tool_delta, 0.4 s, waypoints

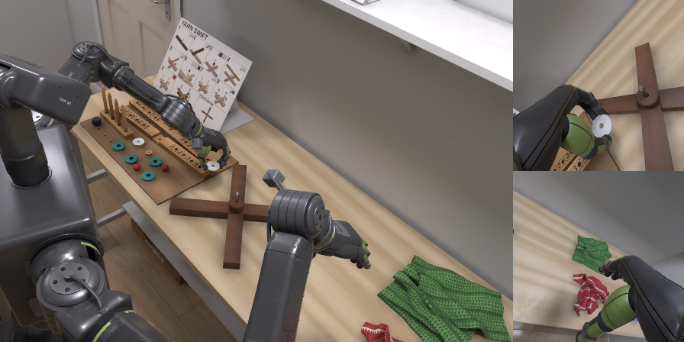R 188 657 481, 0 100 0, 89 0 45, 96, tips 15 -12 123, 21 106 124, 4 106 125, -13 107 122, -28 104 102. L -47 881 977, -1 100 0, -89 -1 -45, 31, tips 15 -23 124, 24 -69 125, 6 -70 125, -10 -42 56, -22 -42 51. Base. Camera 1023, 6 67 74, 100 -9 0

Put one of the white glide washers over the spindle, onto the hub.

R499500500 L593458516500500520485t501486497i499507499m500506498r500500500l500500500 B500500500
